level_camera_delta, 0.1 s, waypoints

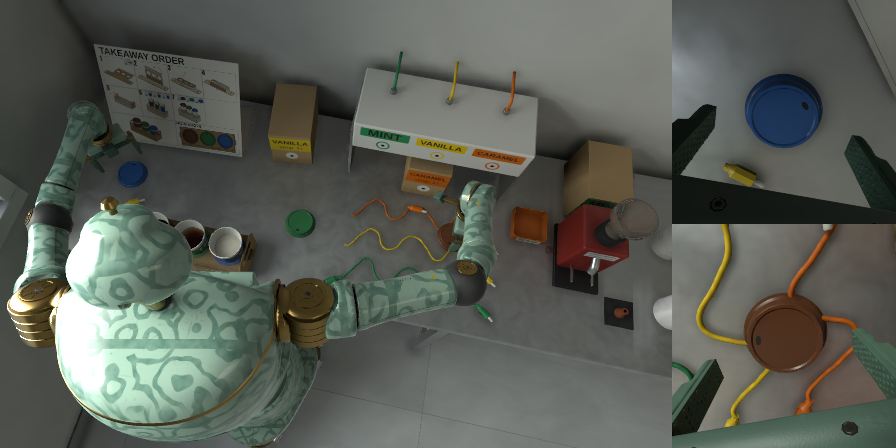R 363 1208 468, 0 100 0, 25 0 97, 110. L -632 1195 683, -1 100 0, 84 1 54, 110. Base. Camera 1277, 1 93 37, 100 -1 0

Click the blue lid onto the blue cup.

R505515501500503500500 L501501501500499500500 B500500500
